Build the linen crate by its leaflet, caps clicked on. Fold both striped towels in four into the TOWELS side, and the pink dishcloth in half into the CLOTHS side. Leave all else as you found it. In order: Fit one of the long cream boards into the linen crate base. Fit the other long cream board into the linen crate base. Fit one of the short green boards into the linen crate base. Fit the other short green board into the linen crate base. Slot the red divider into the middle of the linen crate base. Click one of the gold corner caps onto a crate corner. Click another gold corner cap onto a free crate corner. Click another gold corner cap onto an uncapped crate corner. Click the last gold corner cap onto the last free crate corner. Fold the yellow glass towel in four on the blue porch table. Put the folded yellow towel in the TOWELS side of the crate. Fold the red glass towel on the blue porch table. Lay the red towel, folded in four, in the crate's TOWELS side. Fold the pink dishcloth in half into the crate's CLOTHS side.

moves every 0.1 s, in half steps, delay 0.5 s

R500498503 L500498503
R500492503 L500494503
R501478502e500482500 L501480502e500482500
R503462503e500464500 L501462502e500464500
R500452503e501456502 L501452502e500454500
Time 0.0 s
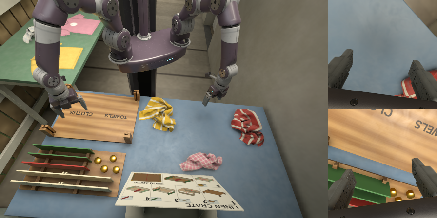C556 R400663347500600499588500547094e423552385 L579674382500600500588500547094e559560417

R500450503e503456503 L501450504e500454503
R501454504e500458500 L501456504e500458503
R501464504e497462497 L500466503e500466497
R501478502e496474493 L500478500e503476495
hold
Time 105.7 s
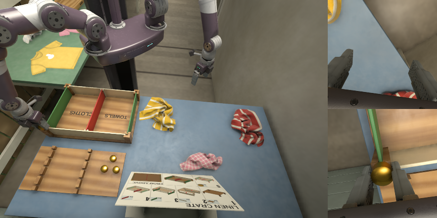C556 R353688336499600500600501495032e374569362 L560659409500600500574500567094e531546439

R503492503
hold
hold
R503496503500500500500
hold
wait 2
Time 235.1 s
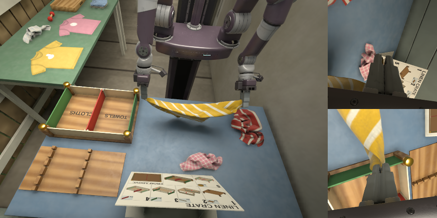C556 R483653364499594465496465406003e492539415 L609653355507565425506424435005e603548404

R498530467 L496530469496500501500
R498530467497500500500 L498532470
R498532467497500500500 L496532469497500500500
R498532467496500501500 L496530469497500500500
R498532467 L496532469497500500500
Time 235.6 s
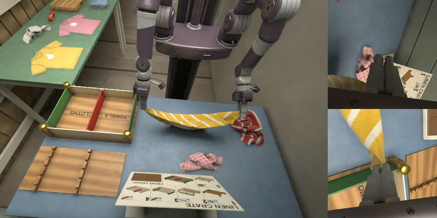C556 R483663354498593463496463407003e491550408 L608663346508563423505422437005e602559396

R499530469497500500500 L496532469497500500500
R499530466 L498532470497500500500
R499530466497500500500 L496532469497500500500
R498530467496500501500 L496532469497500500500
R498530467 L496530469496500498500
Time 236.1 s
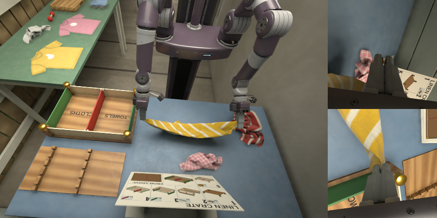C556 R482672344498592461496461408003e490561400 L607672336508561421506421440005e601570390

R499530469497500500500 L498530470
R499524474 L497524479
R498516483497500500500 L498514486498500501500
L499504493
hold
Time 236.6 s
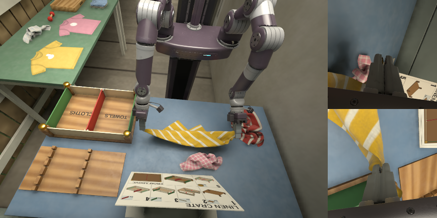C556 R482682334498591460496460409003e489571393 L606682326508559419506419442005e600582385

hold
hold
hold
hold
hold
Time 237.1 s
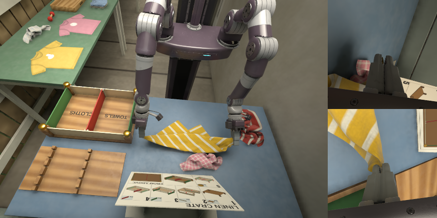C556 R482687329498591459496458409003e489576390 L605687321508558419506418443005e600586383

L499512508
L499530517
L497544524
L495552528
L497544524
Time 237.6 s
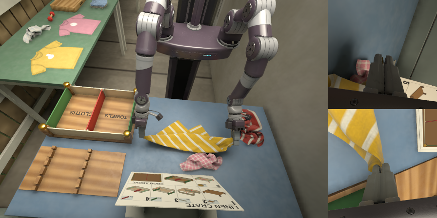C556 R482687329498591458496458409003e489576390 L605687321508558419506418443005e600586383

L499530517
L499514511
hold
hold
L500498500
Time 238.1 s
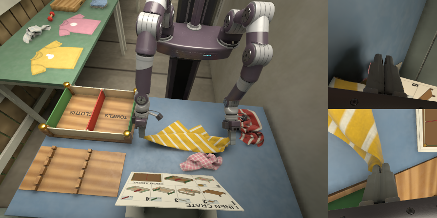C556 R482687329498591458496458409003e489576390 L605698326508558419506418443005e599597383

hold
L501498502499500498533
hold
hold
L498498501
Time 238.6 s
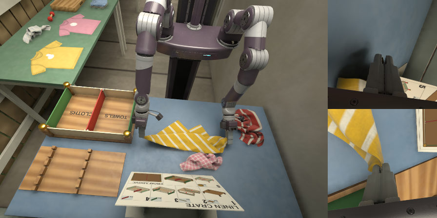C556 R482687329498591458496458409003e489576390 L605701328508558419506418443005e599599384

hold
hold
hold
hold
hold
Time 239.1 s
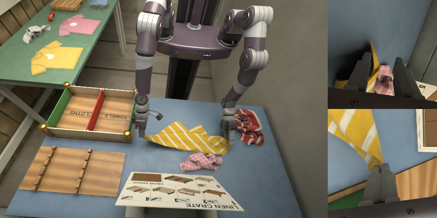C556 R482687329498591458496458409003e489576390 L605701327508557418505418443038e599600384

L499480511
L500462521
L499446530
L499434535
L498428537
L498430537
L499446530
L500462521
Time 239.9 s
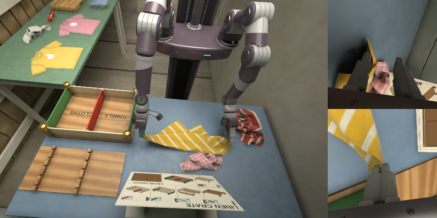C556 R482687329498591458496458409003e489576390 L604694331508557418505418443038e599592385

L499480511
L500492503
hold
hold
hold
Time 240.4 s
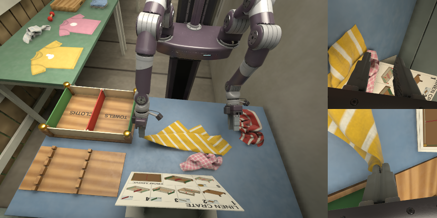C556 R482687329498591458496458409003e489576390 L604678340508557418505418443038e599576389

L493502501503500503500
L478510496508500512500
L455518491514498519500
L433524490524496527500
L411530493533494532500
L395530502540492534500
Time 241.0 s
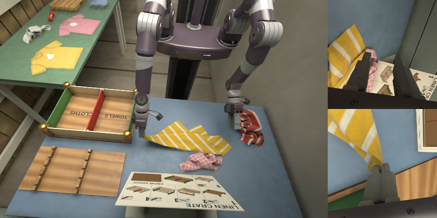C556 R482687329498591458496458409003e489576390 L604677340508557418505418443038e598575389

L383526515547486533500
L375518527552482529500
L374508541555480521500
L383496555555476511500
L394484564551474503500
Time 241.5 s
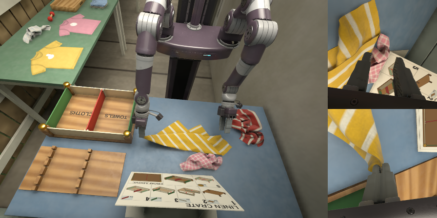C556 R482687329498591458496458409003e489576390 L586684337496574433526436428038e587573387

L409476566543476497500e441486520
L424472564536480490500
L444472554529484491500
L462478541520488493500
L480486526512492495500
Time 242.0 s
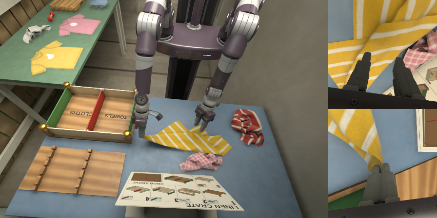C556 R482687329498591458496458409003e489576390 L553687347489596473551482416038e568567388

hold
hold
L503498503
hold
hold
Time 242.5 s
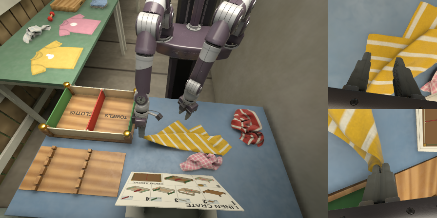C556 R482687329498591458496458409003e489576390 L537681361500600499564499423038e557565394

hold
L501516502
L501534502
L500552503
L497562503500500500500
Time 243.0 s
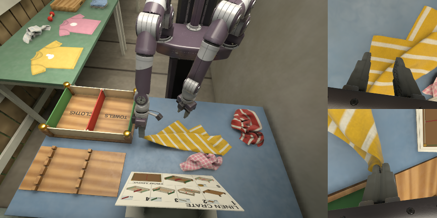C556 R482687329498591458496458409003e489576390 L536681362500600500565500424038e557565394

L497568503
L498566501
L500552503
L500534503
L503516503
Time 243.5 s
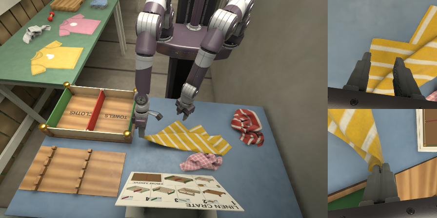C556 R482687329498591458496458409003e489576390 L536692362500600500565500424038e555574391

hold
hold
L501498502
hold
L500502500
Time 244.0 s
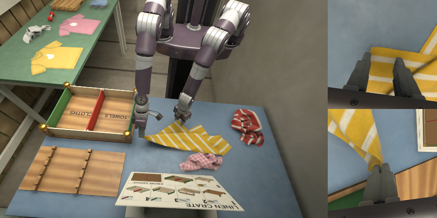C556 R482687329498591458496458409003e489576390 L535704362500600500565500424038e554585389

L500506497
L499508496
L499508496
L500508500
L501508502
L501508502
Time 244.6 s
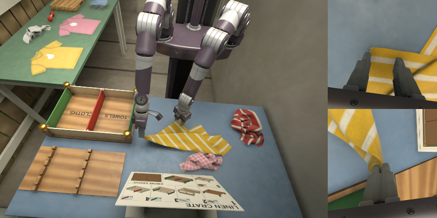C556 R482687329498591458496458409003e489576390 L535705362500600500565500424038e554586389

L501508502
L501510502
L501510502
L501508502
L501508502
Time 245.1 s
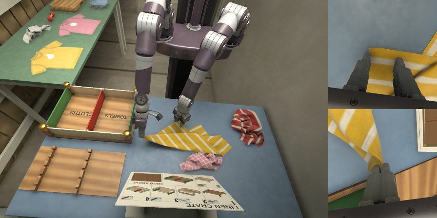C556 R482687329498591458496458409003e489576390 L535708361500600500565500424038e553589389

L501510502
L501498502
hold
hold
hold
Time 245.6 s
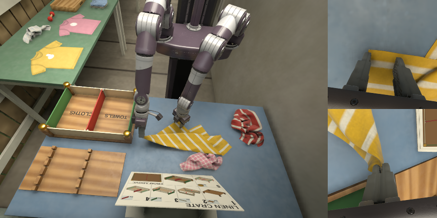C556 R482687329498591458496458409003e489576390 L535711361500600500565500424038e553592388

hold
hold
hold
L503500503
L503502503
